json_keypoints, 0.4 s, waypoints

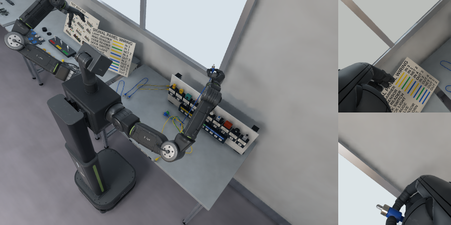R 462 -411 704, 49 87 -10, 85 -50 -18, 3, tips 15 28 90, 15 48 92, 5 38 53, -9 36 47, -18 35 43. L 289 443 588, 0 0 -100, -100 0 0, 81, tips 13 10 103, 18 -89 104, 3 -90 105, -11 -90 102, -24 -88 86. Base. Camera -333 -715 1390, 52 32 -79, 65 -75 13
{"right": {"points": [402.7, -514.4, 716.0, 452.1, -404.9, 706.5, 471.2, -416.2, 702.5], "thumb": [15.2, 27.8, 90.1], "index": [15.4, 48.3, 91.6], "middle": [5.3, 37.6, 52.9], "ring": [-8.8, 36.1, 46.9], "little": [-18.1, 34.9, 42.7]}, "left": {"points": [289.4, 443.4, 707.5, 238.8, 443.2, 587.6, 339.4, 443.2, 587.4], "thumb": [12.6, 10.4, 103.3], "index": [17.7, -89.0, 104.2], "middle": [3.3, -89.5, 105.2], "ring": [-10.5, -90.1, 102.1], "little": [-23.7, -87.9, 85.7]}, "base": [0.0, 0.0, 0.000]}

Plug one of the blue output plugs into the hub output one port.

{"right": {"points": [367.5, -661.9, 685.9, 441.6, -569.6, 664.1, 455.3, -583.7, 660.3], "thumb": [17.4, 40.1, 84.2], "index": [18.3, 36.5, 84.8], "middle": [5.3, 37.6, 52.8], "ring": [-9.0, 36.3, 46.6], "little": [-17.8, 34.9, 42.7]}, "left": {"points": [289.2, 443.3, 707.6, 238.7, 443.1, 587.7, 339.3, 443.1, 587.5]}, "base": [-0.1, -0.1, 0.000]}
